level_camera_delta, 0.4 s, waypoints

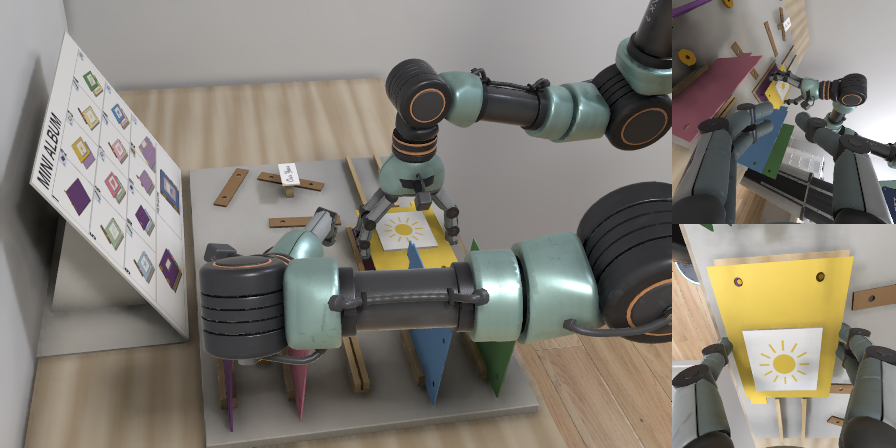R 125 697 924, 2 100 0, -98 2 -18, 112, tips 0 -66 146, 12 63 147, -12 63 147. L 0 535 674, 25 46 85, 28 -88 39, 24, tips 0 21 145, 12 -20 146, -12 -20 147. Base. Camera 1554, 2 59 81, 100 -3 0

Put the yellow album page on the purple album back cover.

R499520500500500500485t500526502i500481502m500481502 L500500500500500500501t500500500i500500500m500499500 B500500500
